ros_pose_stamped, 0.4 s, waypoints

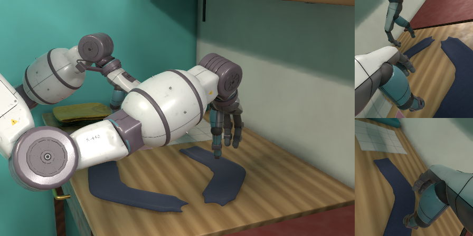R 760 -128 106, 0 0 -100, 70 71 0, 74, tips 22 12 153, 30 106 155, 6 107 154. L 545 42 127, 1 1 -100, -83 56 0, 76, tips 22 -11 153, 30 -108 155, 6 -107 154. Base. Camera 288 -1158 543, 30 91 -30, 95 -31 1
right_pose: {position: {x: 0.7603, y: -0.1277, z: 0.1061}, orientation: {x: 0.380, y: 0.925, z: -0.003, w: 0.000}}
right_gripper: {position: 0.0741}
right_thumb: {thumb_x: 0.0216, thumb_y: 0.0119, thumb_z: 0.1533}
right_index: {index_x: 0.0298, index_y: 0.1063, index_z: 0.1550}
right_middle: {middle_x: 0.0058, middle_y: 0.1067, middle_z: 0.1545}
left_pose: {position: {x: 0.5452, y: 0.0420, z: 0.1266}, orientation: {x: -0.468, y: 0.884, z: 0.002, w: 0.007}}
left_gripper: {position: 0.0764}
left_thumb: {thumb_x: 0.0216, thumb_y: -0.0106, thumb_z: 0.1535}
left_index: {index_x: 0.0297, index_y: -0.1075, index_z: 0.1550}
left_middle: {middle_x: 0.0059, middle_y: -0.1073, middle_z: 0.1545}
base: {forward: 0.0000, left: 0.0000, turn_left: 0.000}

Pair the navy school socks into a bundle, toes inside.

right_pose: {position: {x: 0.7889, y: -0.1012, z: 0.0806}, orientation: {x: 0.171, y: 0.985, z: -0.002, w: -0.001}}
right_gripper: {position: 0.0781}
right_thumb: {thumb_x: 0.0216, thumb_y: 0.0089, thumb_z: 0.1532}
right_index: {index_x: 0.0298, index_y: 0.1076, index_z: 0.1549}
left_pose: {position: {x: 0.4842, y: -0.0924, z: 0.0923}, orientation: {x: -0.314, y: 0.949, z: 0.000, w: 0.002}}
left_gripper: {position: 0.0781}
left_thumb: {thumb_x: 0.0217, thumb_y: -0.0084, thumb_z: 0.1535}
left_index: {index_x: 0.0297, index_y: -0.1083, index_z: 0.1550}
left_middle: {middle_x: 0.0059, middle_y: -0.1075, middle_z: 0.1544}
base: {forward: 0.0000, left: 0.0001, turn_left: 0.000}
